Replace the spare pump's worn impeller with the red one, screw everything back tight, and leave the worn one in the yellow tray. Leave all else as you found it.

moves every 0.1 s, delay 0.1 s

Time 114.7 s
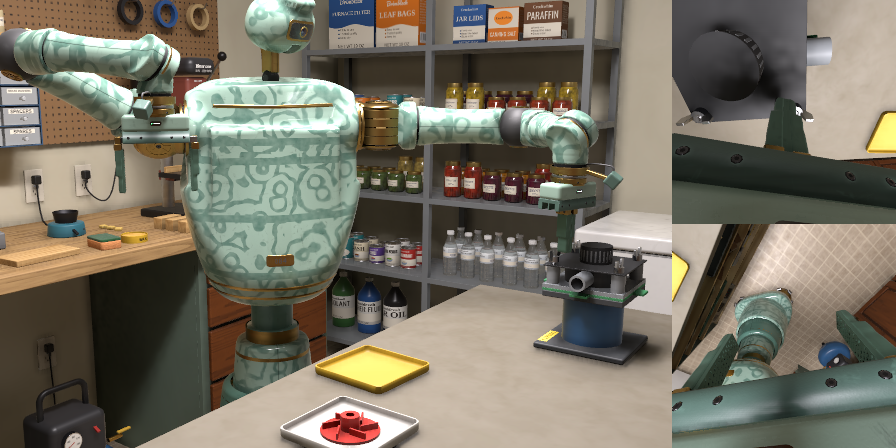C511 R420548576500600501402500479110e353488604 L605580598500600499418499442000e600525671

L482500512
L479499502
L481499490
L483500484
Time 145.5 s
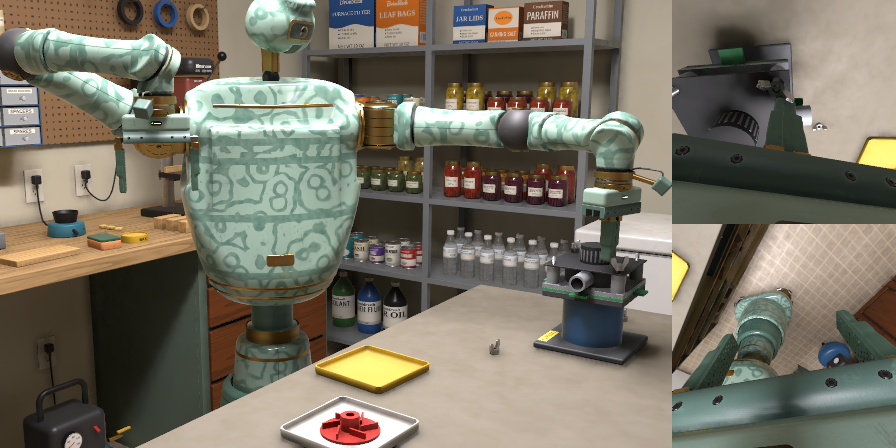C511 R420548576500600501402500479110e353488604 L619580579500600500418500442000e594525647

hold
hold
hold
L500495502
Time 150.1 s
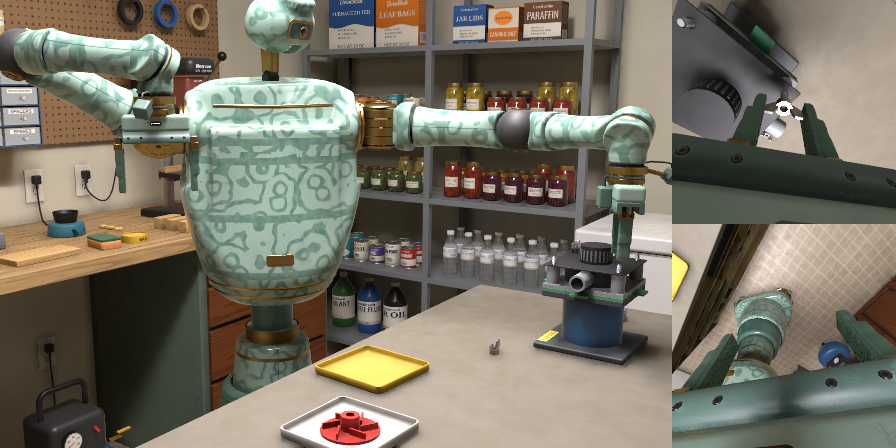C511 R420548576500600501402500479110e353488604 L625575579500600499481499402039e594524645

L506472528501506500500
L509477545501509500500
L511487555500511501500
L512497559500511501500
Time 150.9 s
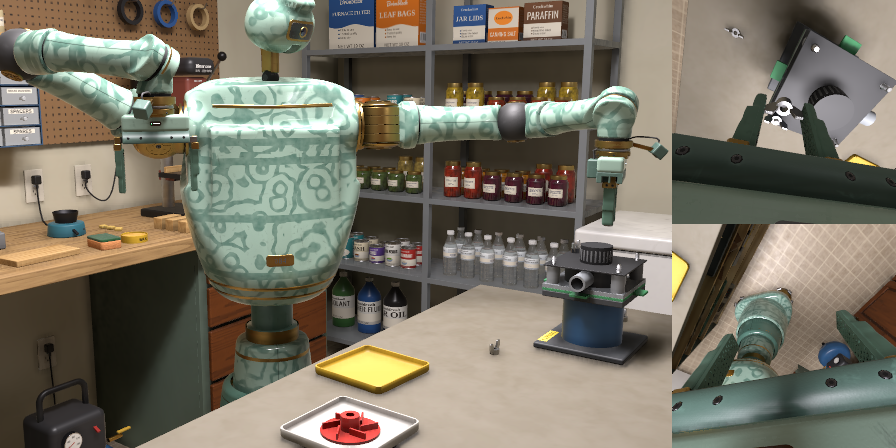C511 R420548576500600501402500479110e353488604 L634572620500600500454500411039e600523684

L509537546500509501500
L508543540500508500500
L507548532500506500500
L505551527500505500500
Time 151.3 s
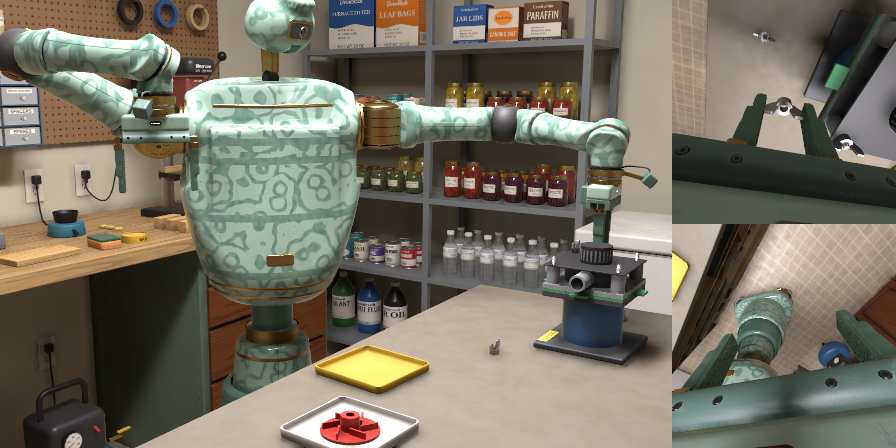C511 R420548576500600501402500479110e353488604 L637591637499600500444500417039e598525696

L504554520499504499500
L503554514499502499500
L502552509
L501545504
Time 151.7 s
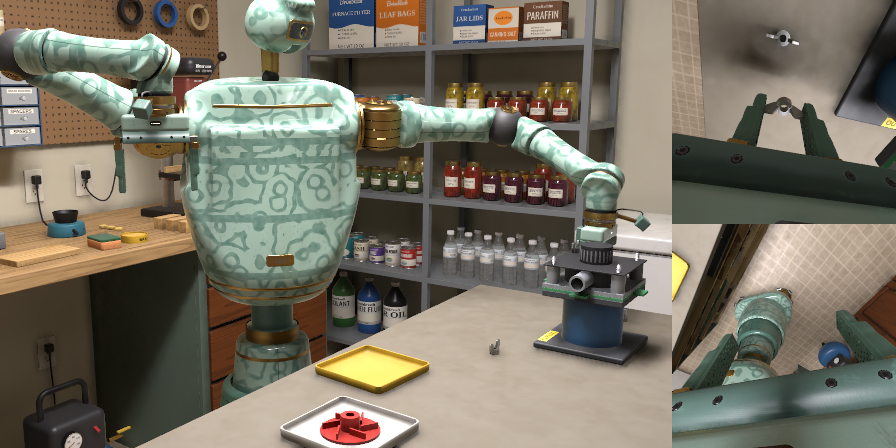C511 R420548576500600501402500479110e353488604 L639615644499600500441500419039e599526694

L500533501500501499500
L500521499
L500512499
L500507500
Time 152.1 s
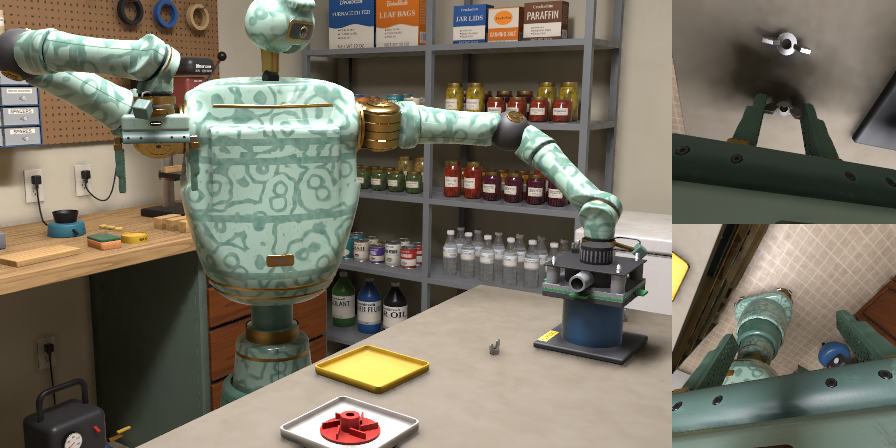C511 R420548576500600501402500479110e353488604 L639626644500600500440500420039e600529688

hold
hold
hold
L500501500500500500513
hold
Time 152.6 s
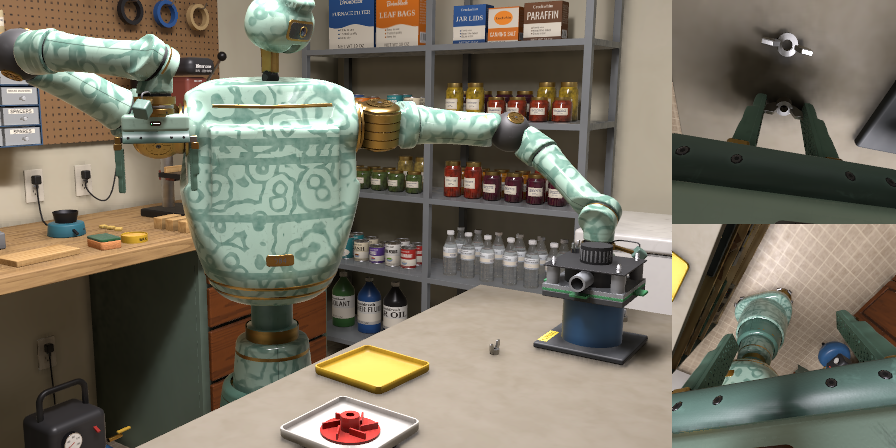C511 R420548576500600501402500479110e353488604 L639626645500600500440500420048e600529688

hold
hold
L499495500
L499488500
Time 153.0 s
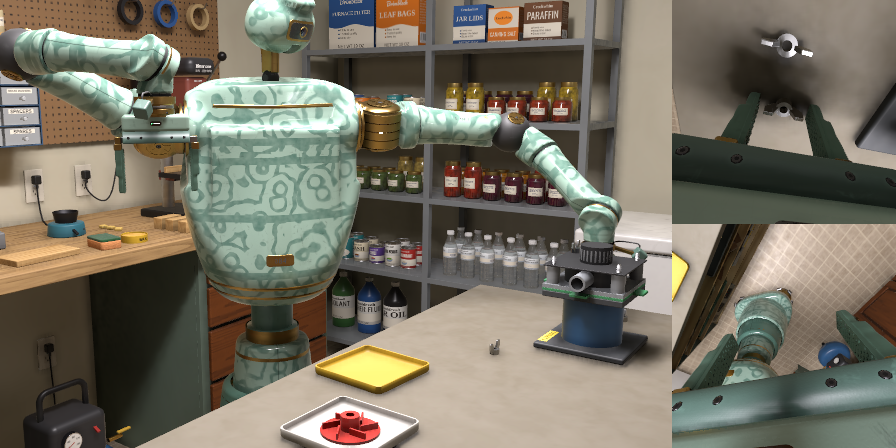C511 R420548576500600501402500479110e353488604 L639626644500600500440500420052e600529688

L500478500
L500467500
L498457499
L497451498500501501500
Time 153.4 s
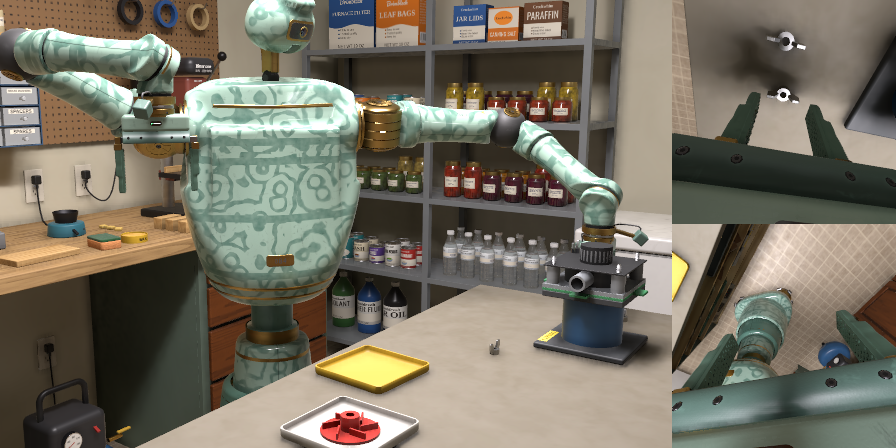C511 R420548576499600501402500479110e353488604 L639612644500600500440500420052e598526695

L495447496500502501460
L493446493500502501460
L489448490500503501463
L486450487501505500500
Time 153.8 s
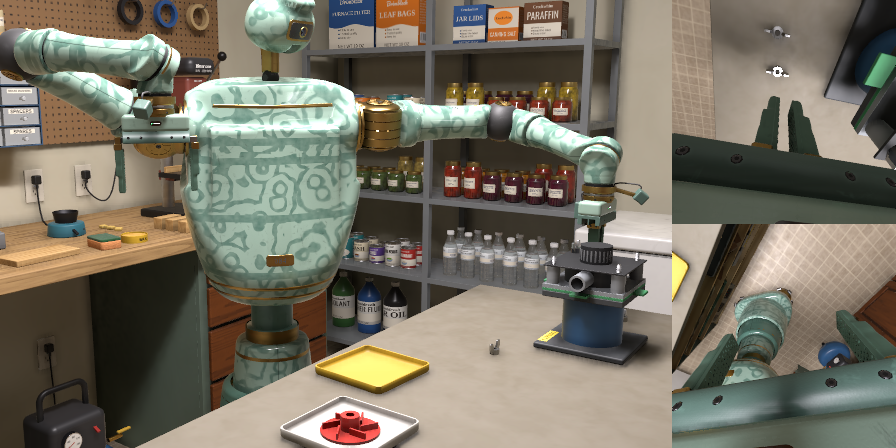C511 R420548576499600501402500479110e353488604 L636590641500600499437499422010e597522701

L481453483501507500500e501499498
L475457478500509501500
L469467472500511501500
L464482468501513501500
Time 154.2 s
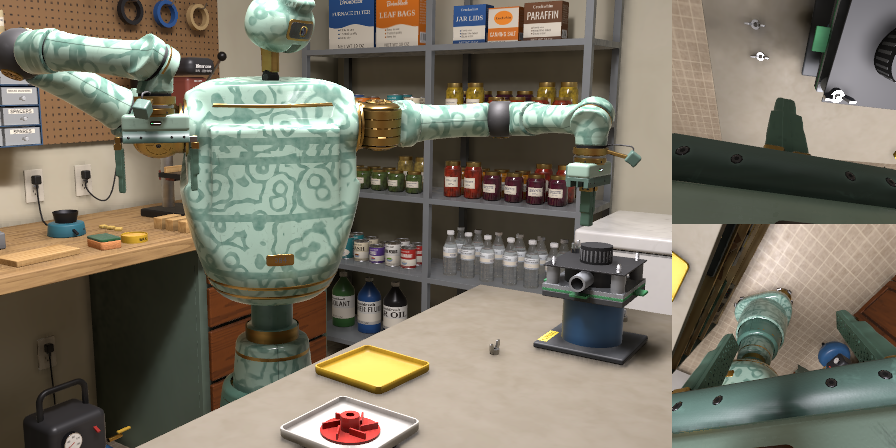C511 R420548576499600501402500479110e354488604 L626572633501600499428500430000e597522699

L466496469501513501500
L474510476500510501500
L484518486500506501500
L493518495
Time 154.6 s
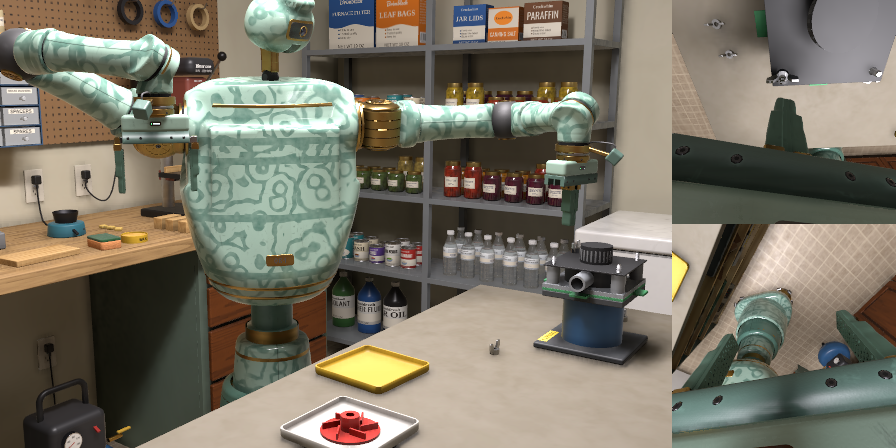C511 R420548576499600501402500479110e353488604 L614574622500600501419500442000e599523692

L498513499
hold
hold
hold
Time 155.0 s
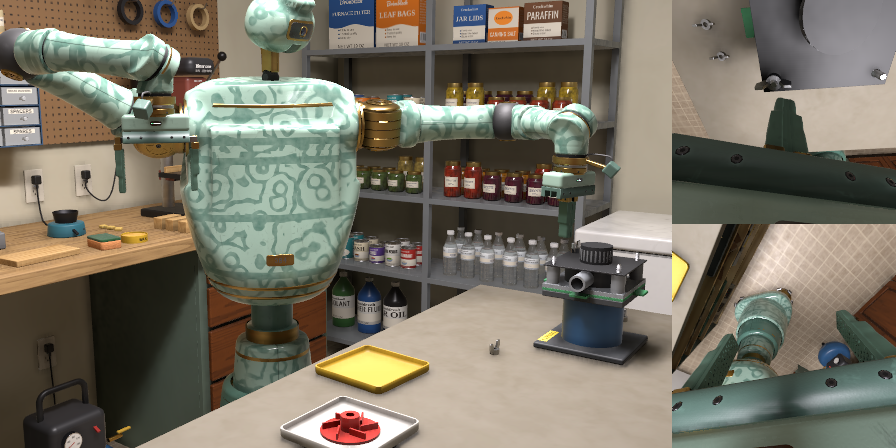C511 R420548576500600501402500479110e353488604 L614578622500600500418500442000e599523692

L500505501
L500511501
L500509499
L500505497499500499500
L500502494
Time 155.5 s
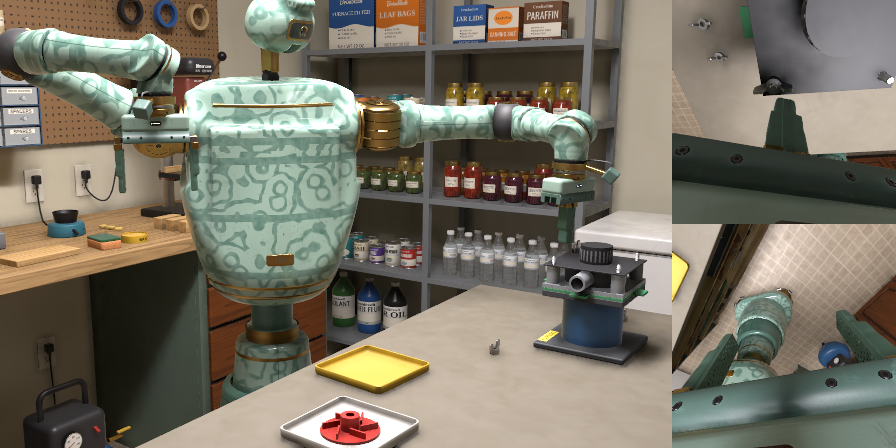C511 R420548576500600501402500479110e353488604 L614581621500600500418500442000e599523692

L502500491500500500500
L508499487
L515499486
L520500491
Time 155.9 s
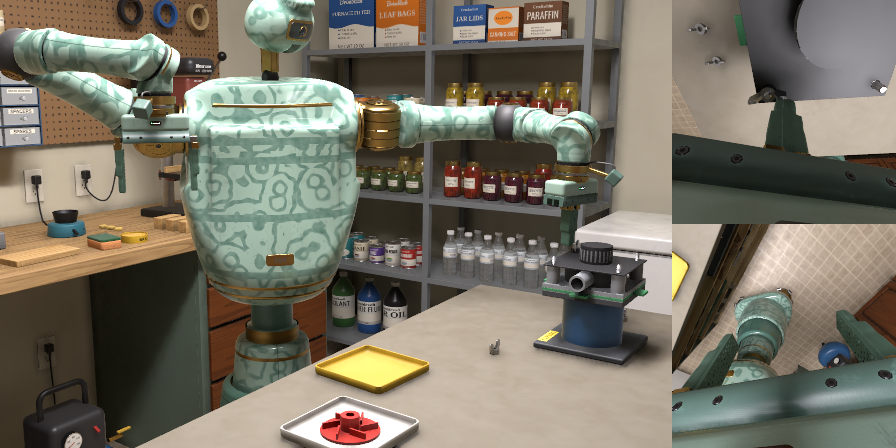C511 R420548577500600501402500479110e353488604 L616581617500600500419500442000e600524686

L521500501
L517499512
L513499519
L504499522
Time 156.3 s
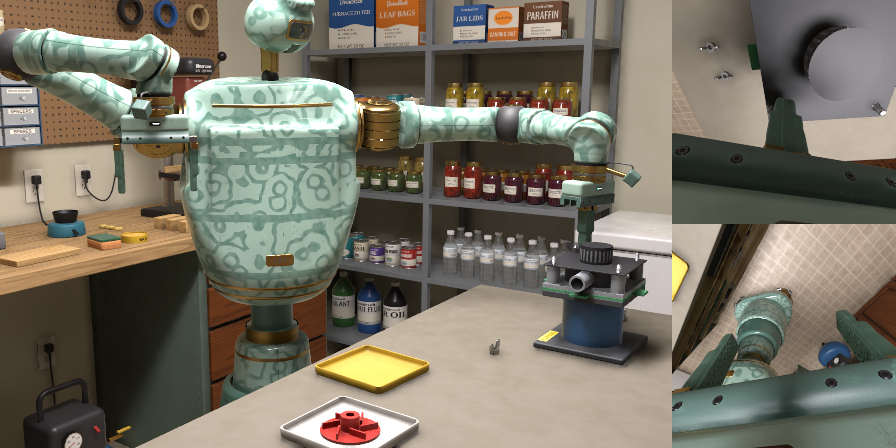C511 R420548576500600501402500479110e353488604 L623581618499600500418499442000e600524688

L493499521
L484499515
L479500508
L479500498
